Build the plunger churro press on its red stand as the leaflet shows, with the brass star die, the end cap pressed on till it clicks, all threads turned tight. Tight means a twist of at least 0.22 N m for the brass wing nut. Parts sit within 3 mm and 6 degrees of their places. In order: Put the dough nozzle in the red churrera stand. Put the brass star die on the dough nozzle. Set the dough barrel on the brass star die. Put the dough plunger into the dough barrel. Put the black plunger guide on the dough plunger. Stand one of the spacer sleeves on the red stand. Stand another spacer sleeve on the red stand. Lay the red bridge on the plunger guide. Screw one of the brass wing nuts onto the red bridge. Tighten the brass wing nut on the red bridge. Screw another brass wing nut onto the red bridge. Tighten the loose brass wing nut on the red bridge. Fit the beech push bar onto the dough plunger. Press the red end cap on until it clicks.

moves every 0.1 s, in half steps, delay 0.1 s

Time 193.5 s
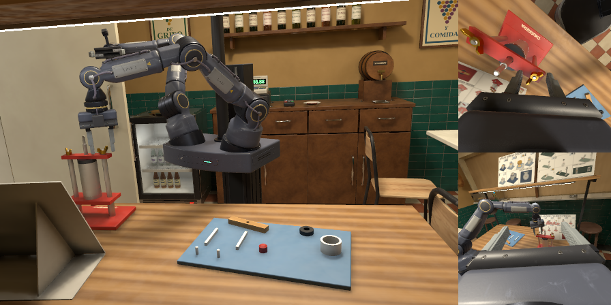C514 R375479614520507402402503480110e439471691 L395559516500600500585500552050e467485542

L504498502500386500500
L504498500498388500500
L502498500498390500500e493494515
L502498502500394500500
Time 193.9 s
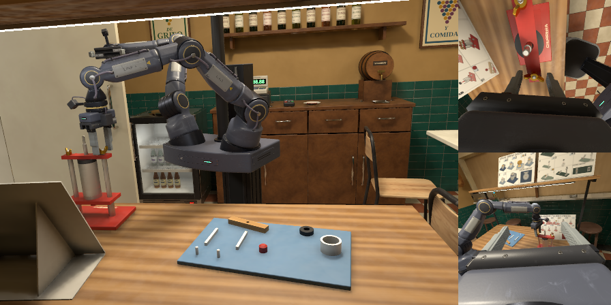C514 R375479614520507402402503480110e440471691 L395559516500600500518500598050e466484546

L504500500500434502500
L502500502500476502500
L504498500500496500500
L502498502500500500460
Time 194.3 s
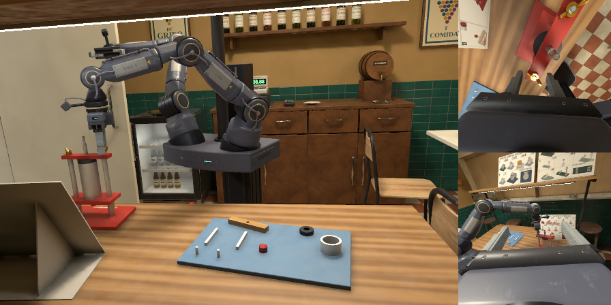C514 R375479614520507402402503480110e439470691 L395559516500600500478500598050e465483547

L502498500500500500460
L504498502500500500460
L504498500500502500460
L502498502500502500472
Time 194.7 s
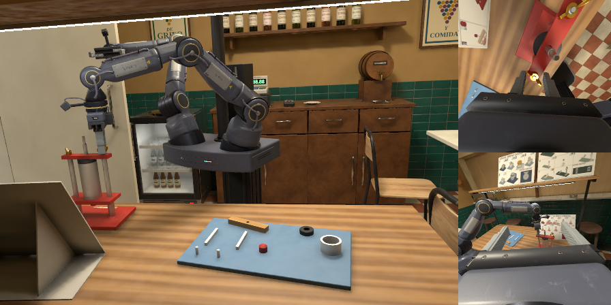C514 R375479614520507402402503480110e439470691 L395559516500600500478500598021e465483547

L502498502500500500500
hold
hold
L502498502500546500500
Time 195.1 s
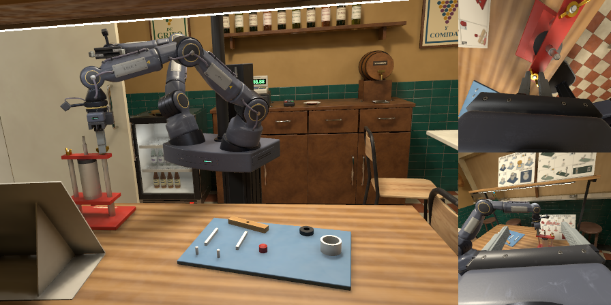C514 R375479614520507402402503480110e439470691 L395559515500600500478500598015e465483547

L502498502500594500500
L502498502500612500500
L502498502500614500500
L502498502500614500500
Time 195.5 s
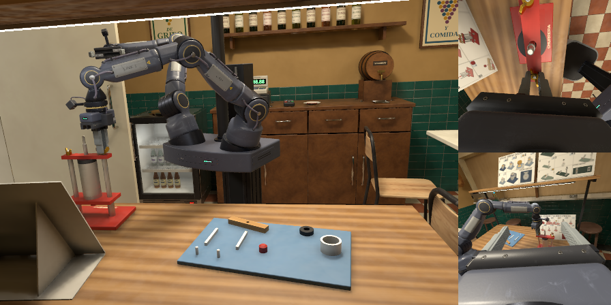C514 R375479614520507402402503480110e439470691 L395559515500600499551500586015e467484544

L502498504502612500500
L502498504502614500500
L502498504502614500500
L502498504502614500500e510514475
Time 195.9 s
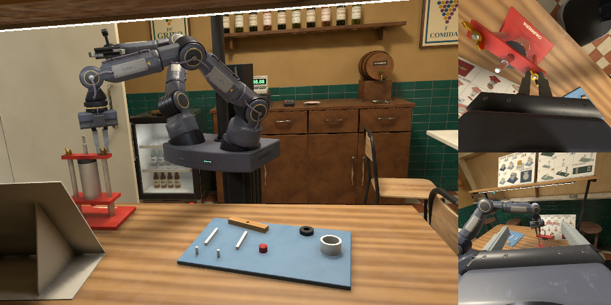C514 R375479614520507402402503480110e439470691 L395559515500600499598500520015e468485540

L502498504502614500500
L502498504500614500500
L502498504500614500500
L504498504502614498500
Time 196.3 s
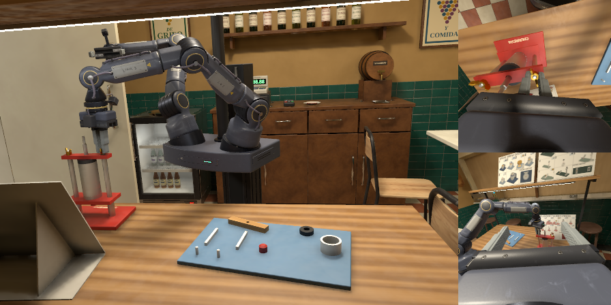C514 R375479614520507402402503480110e440471691 L395559515499600499581500441015e470488536

L504498504500614498500
L504498504500612500500
L504498504500614500500
L504498504500616500500e504516480
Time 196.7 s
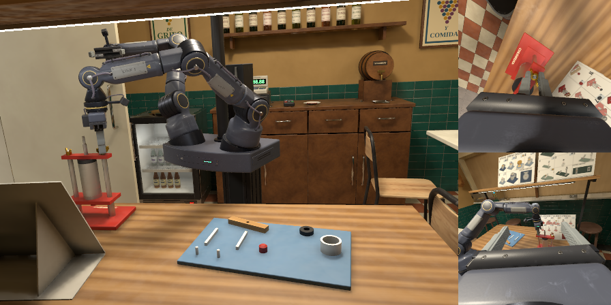C514 R375479614520507402402503480110e440471691 L395559515500600499511500401015e471490533

L504498504500614498500
L504498502500614498500
L504498502500614500500
L504498502502614500500
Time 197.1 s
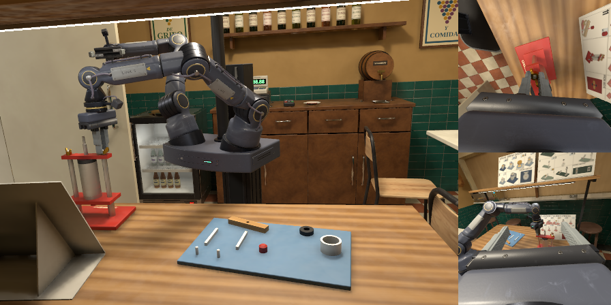C514 R375479614520507402402503480110e440471691 L395559516500600499433499426015e472493529

L504500502502614500500
L504500502500614500500e503518484
L504500502500616500500
L504500502500612500500
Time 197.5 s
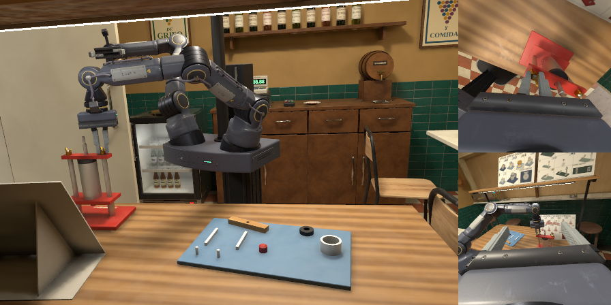C514 R375479614520507402402503480110e440471691 L395559516500600500400500501015e473496526

L502500502500610500500
L502500502500614500500
L502498502500608500535
L502498502500568500500
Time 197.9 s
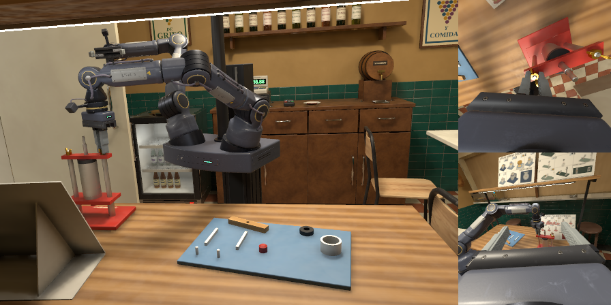C514 R375479614520507402402503480110e440471691 L395559516500600500432500573015e473498524

L502498502500526500500
hold
hold
hold
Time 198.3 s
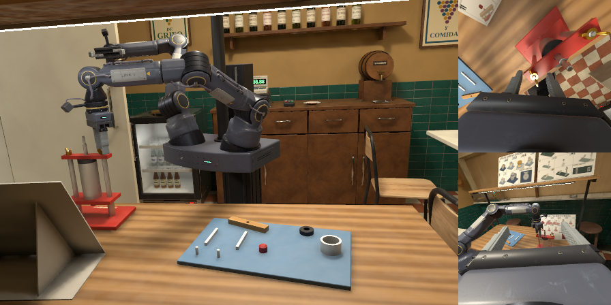C514 R375479614520507402402503480110e440471691 L395559516500600500441500581050e473499524

L502500500500492500500e500506496
L502500500500452500500e498502500
L504498500500410500500
L504496500500390500500
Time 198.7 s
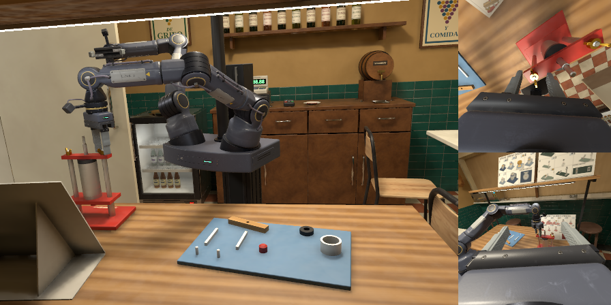C514 R375479614520507402402503480110e439471691 L395559516500600500417500556050e473498524

L502498502500390500500
L502498500500386500500
L502498500498388500500e499490508
L504498500498388500500
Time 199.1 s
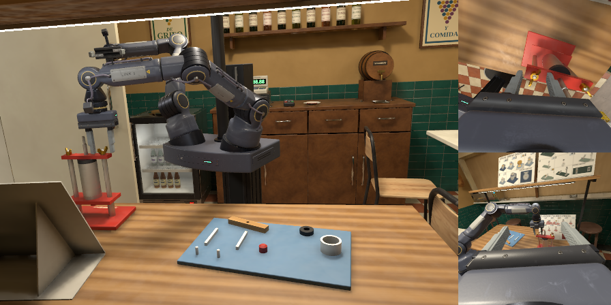C514 R375479614520507402402503480110e439471691 L395559516500600500403500476050e472495527

L504498502500388500500
L504498502500388502500
L502498502500388502500
L504498500500386500500
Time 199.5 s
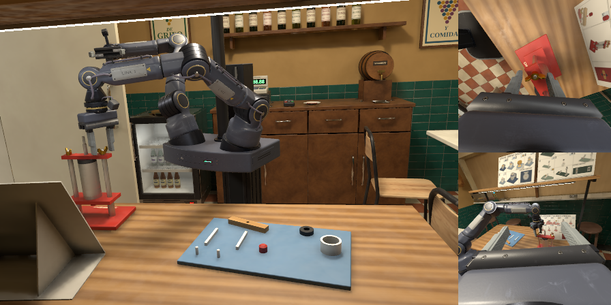C514 R375479614520507402402503480110e439470691 L395559516500600500452500412050e472492530

L502498500500386500500
L502498500500386500500
L504498500500388500500e497494510
L504498502500388500500
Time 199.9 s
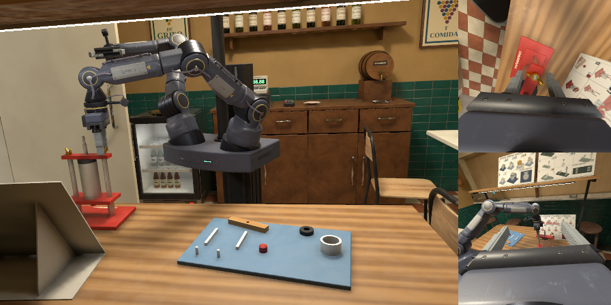C514 R375479614520507402402503480110e439470691 L395559516500600500535500406050e471490533

L502498502500390502500
L502498500500388502500
L504498500500388500500
L504498502500388500500
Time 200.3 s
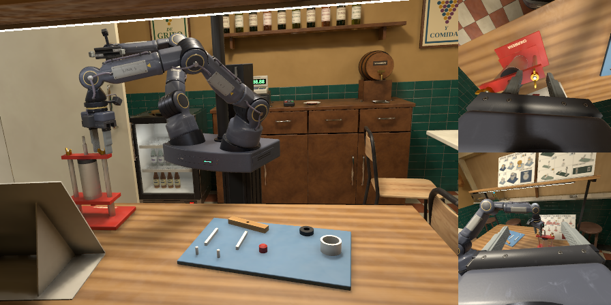C514 R375479614520507402402503480110e439471691 L395559515500600500592500461050e470487537

L502498502500386500500
L502498500500386500500
L502500500500388502500e495494512
L502498502500388502500
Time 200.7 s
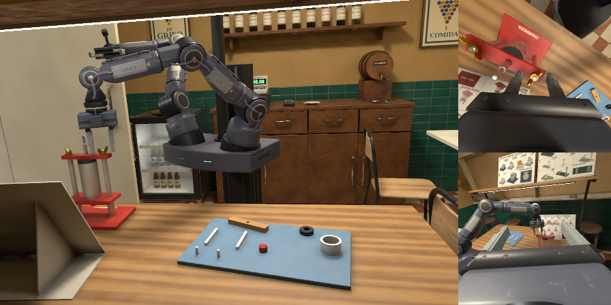C514 R375479614520507402402503480110e439470691 L395559516500600500590500543050e468486540

L504498502500386500500
L504498500500388500500
L502498500500388500500
L502498500498388500500
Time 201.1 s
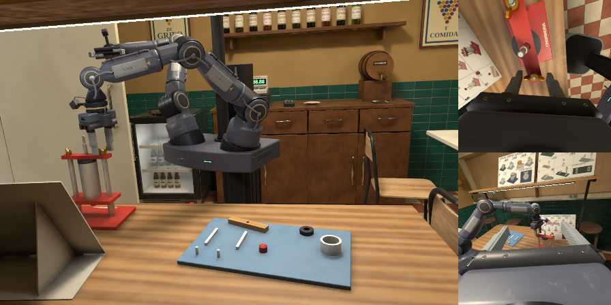C514 R375479614520507402402503480110e439470691 L395559516500600500529500596050e466484545

L502498502498394500500
L504498502500434500500
L504500500500476500500
hold
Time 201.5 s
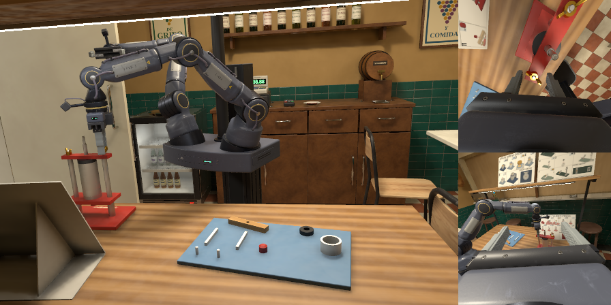C514 R375479614520507402402503480110e440470691 L395559516500600500478500598050e465484548

L502498502500502502460
L502498502500502502460
L504498500500500500460
L504498500500500500460
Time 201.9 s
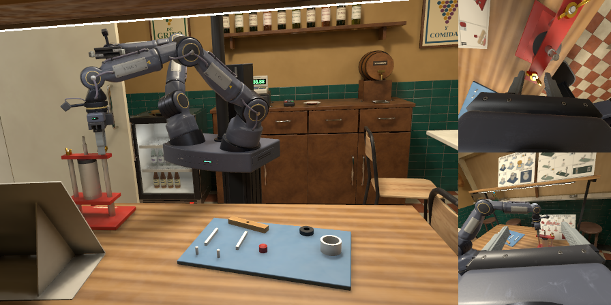C514 R375479614520507402402503480110e439471691 L395559515500600500478500598027e465483548

hold
hold
hold
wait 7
L504498502500546500500
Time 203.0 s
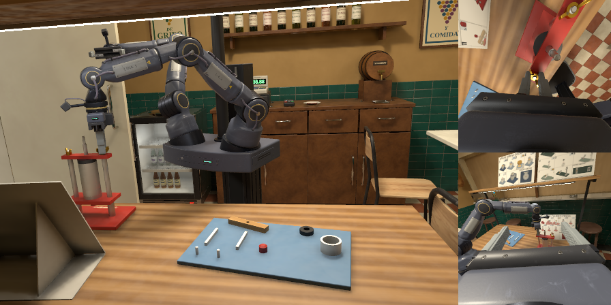C514 R375479614520507402402503480110e440471691 L395559515500600500478500598015e465483548

L504498502500594500500e508506477
L504498502500614500500
L504498502500614500500
L504498502500612500500
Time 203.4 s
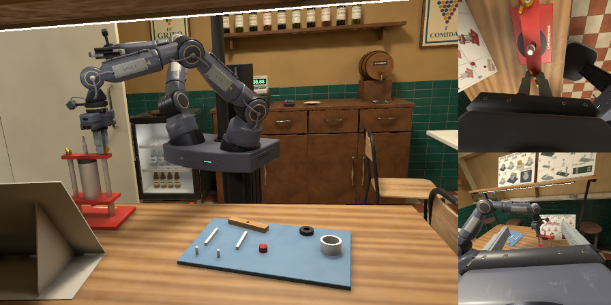C514 R375479614520507402402503480110e440471691 L395559515500600500550500587015e467484544

L502498502500614500500
L502498502500616500500
L502498502500614500500
L502498502500612500500e508512475
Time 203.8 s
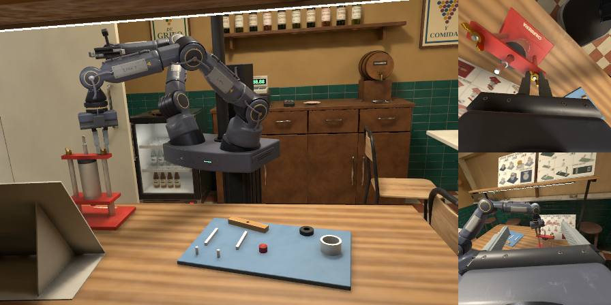C514 R375479614520507402402503480110e440471691 L395559515500600500598500521015e469486540

L504498502500614500500
L504498502500612500500
L502498502500612500500
L502498502500612498500
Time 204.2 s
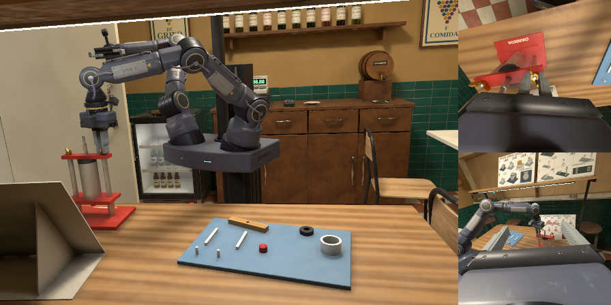C514 R375479614520507402402503480110e439470691 L395559515500600500580500441015e470488535

L502498502500612498500
L502498502500614500500
L502498502500614500500
L502498502500612500500e506518479
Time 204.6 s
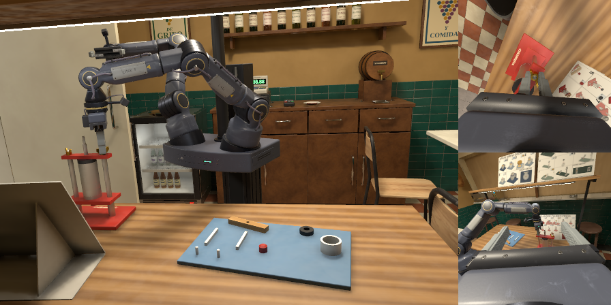C514 R375479614520507402402503480110e439470691 L395559515500600500511500401015e471490532

L502498502500614500500
L502498502502614500500
L502498502502612500500
L502498502500614500500
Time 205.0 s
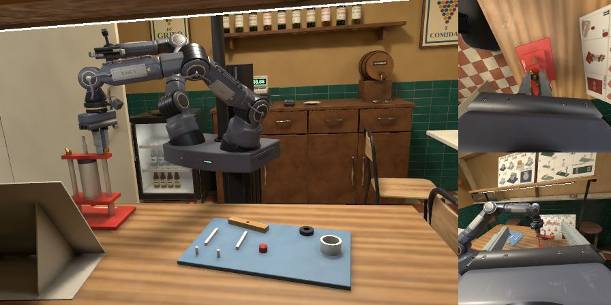C514 R375479614520507402402503480110e440471691 L395559515500600500433500426015e472494529

L502498502500614500500
L502498502500614500500
L502498502502612500500
L502498502502612500500e503518486
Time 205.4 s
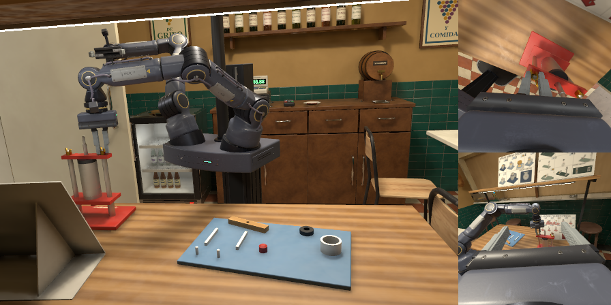C514 R375479614520507402402503480110e440471691 L395559515500600500400500499015e473496526

L502498502500616500500
L502498502500612500500
L502498502500604500535
L502498502500566500500
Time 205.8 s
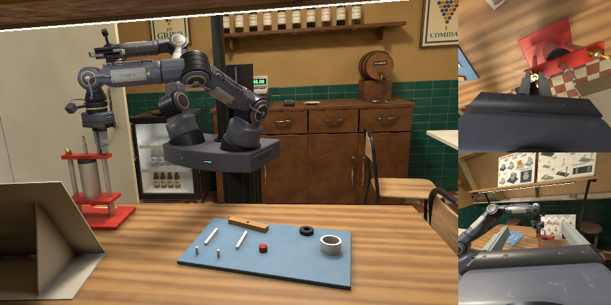C514 R375479614520507402402503480110e440471691 L395559515500600499432501573015e473499524

hold
hold
hold
hold
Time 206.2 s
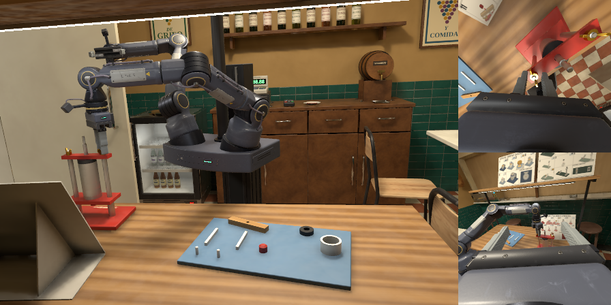C514 R375479614520507402402503480110e440471691 L395559516500600499440501580043e473499524

L504500500
hold
L504498500500494500500
L504498500500458502500e500500498
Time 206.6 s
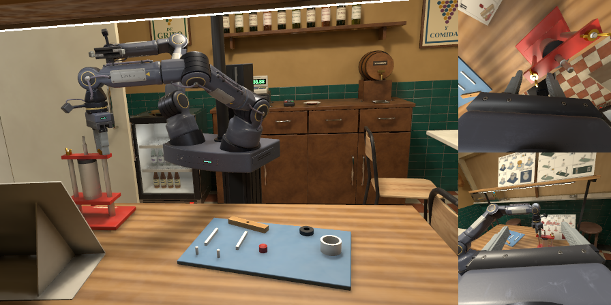C514 R375479614520507402402503480110e439471691 L395559516500600500439501579050e473499524

L502498502500418502500
L502498502500400500500
L502498502500396500500
L504498500500394500500
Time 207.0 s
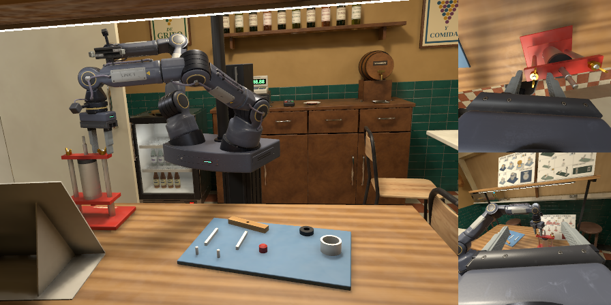C514 R375479614520507402402503480110e439471691 L395560516500600500403500523050e473497526

L504498500500396502500
L502498500500396502500e498492506
L504498500500394500500
L504498500500394500500
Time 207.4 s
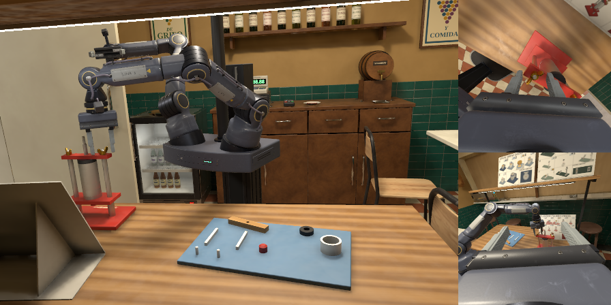C514 R375479614520507402402503480110e439471691 L395560516500600500414500448050e473494528

L502498502500394500500
L502498502500396500500
L504498500500396500500
L504498500500396502500
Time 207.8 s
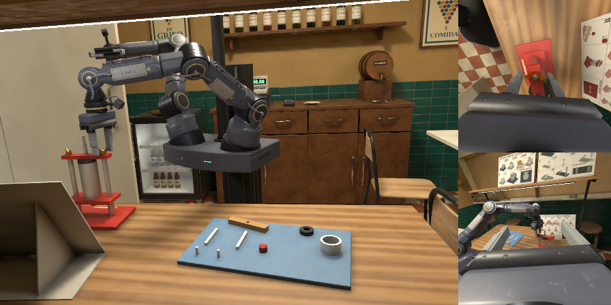C514 R375479614520507402402503480110e439471691 L395559516500600500475500403050e472492531

L502498502500400502500e499494508
L502498502500438500500
L502498500500478500500
hold
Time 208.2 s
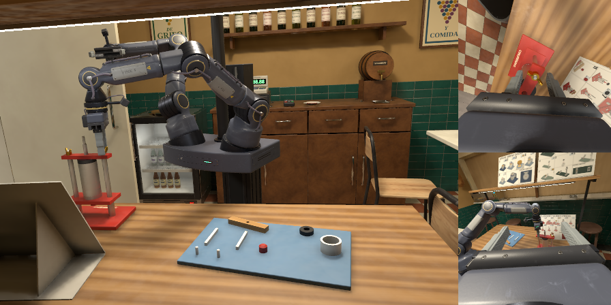C514 R375479614520507402402503480110e439471691 L395559516500600500522500403050e471491532

L504498502500500500460
L504498502500500500460
L504498502500500500460
hold
hold
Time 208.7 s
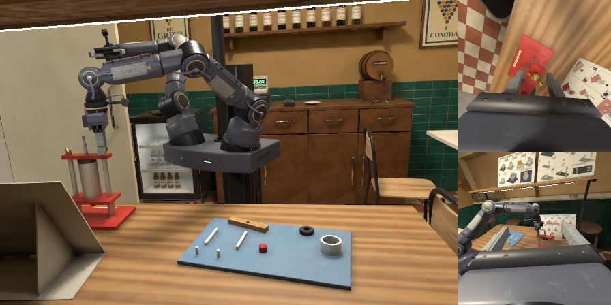C514 R375479614520507402402503480110e440471691 L395559516500600500523500403038e471491532

L502500500500502500462
hold
L502498502500500500500
hold
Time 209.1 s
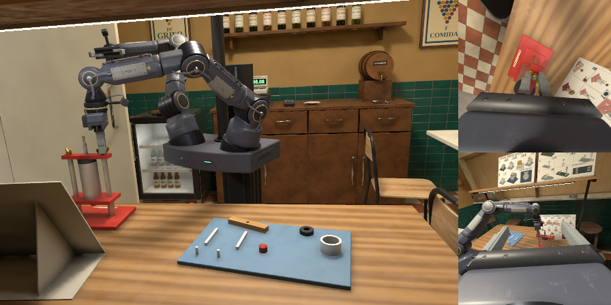C514 R375479614520507402402503480110e440471691 L395559515500600500522500402015e471491532

hold
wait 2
L502500502500544500500
L502500502500588500500
L502500502500608500500
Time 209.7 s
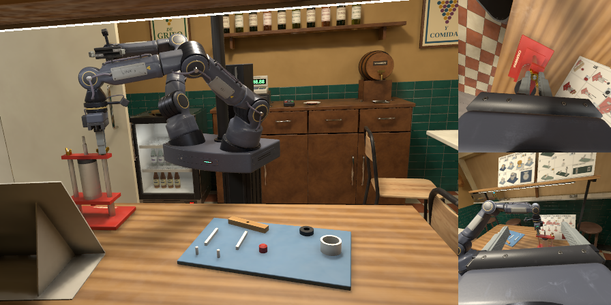C514 R375479614520507402402503480110e440471691 L395559515500600500501500400015e471492531

L502500502500606500500
L502500502502608500500
L502500502502608500500
L502500502500606500500
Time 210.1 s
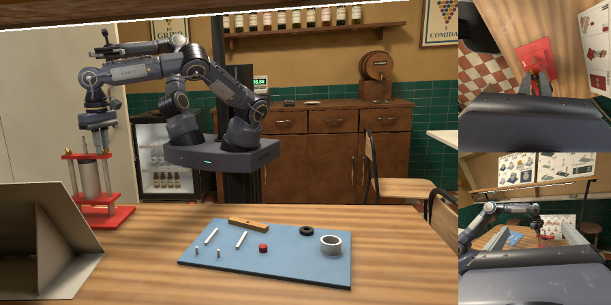C514 R375479614520507402402503480110e439471691 L395559515500600500430500429015e472494529

L502500502500606500500e505516482
L502500502502608500500
L502500502502608500500
L502500502500606500500
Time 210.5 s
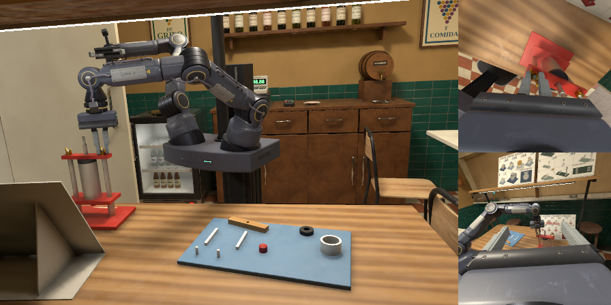C514 R375479614520507402402503480110e439470691 L395559515500600500400500500015e473497526

L502500502500600500500
L502500502500564500500
hold
hold
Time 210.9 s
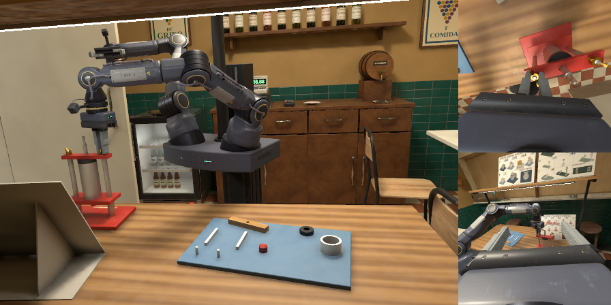C514 R375479614520507402402503480110e439470691 L395559515500600499415500552015e473498525

L502500502502506500500
hold
hold
L502500502500504502535
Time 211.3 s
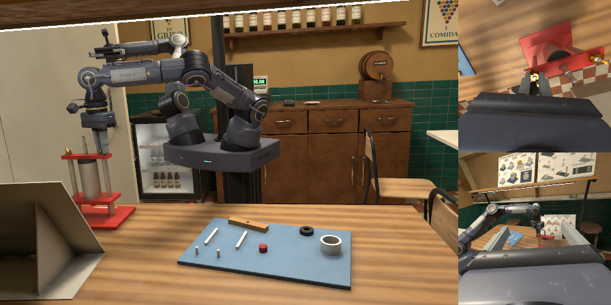C514 R375479614520507402402503480110e439470691 L395559515500600500415501553015e473498525

hold
hold
hold
hold
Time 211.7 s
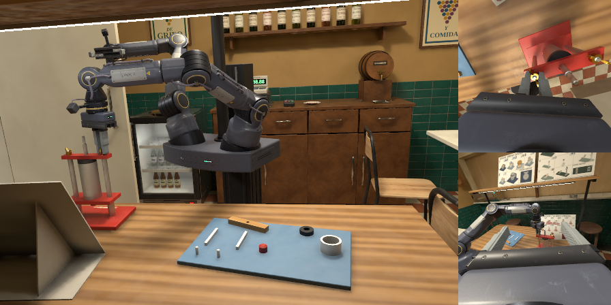C514 R375479614520507402402503480110e439470691 L395560516500600500416500554025e473498524

hold
hold
hold
hold
hold
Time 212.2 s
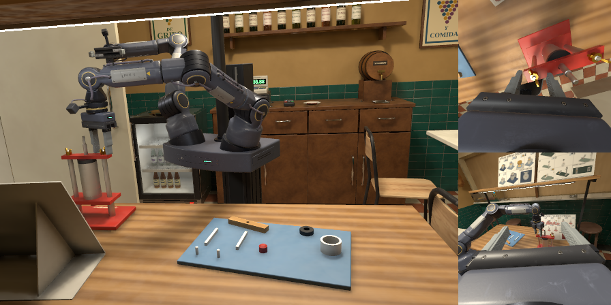C514 R375479614520507402402503480110e439470691 L395560516500600500416500555050e473498524

L504498502500458500500
L504498502500416500500
L502496502500400500500e497494508
L502498500500398500500
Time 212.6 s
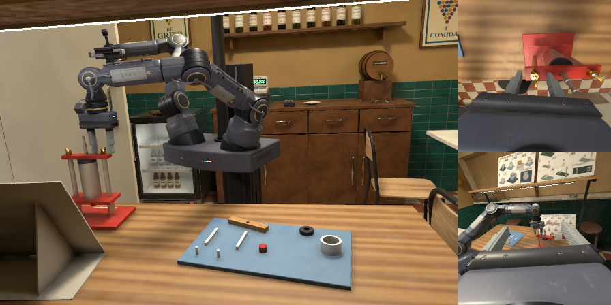C514 R375479614520507402402503480110e439470691 L395560516500600500400500509050e473496526

L502498500500396500500
L504498500500398500500
L504498500500398500500
L504498500500400502500
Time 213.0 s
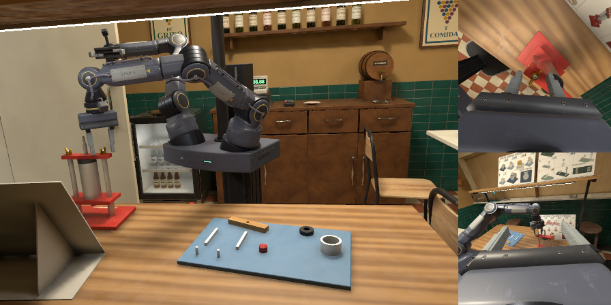C514 R375479614520507402402503480110e439471691 L395560516500600500422500438050e472494528

L502498502500396502500
L504498502500396500500e497492510
L502498500500398500500
L502498500500396500500
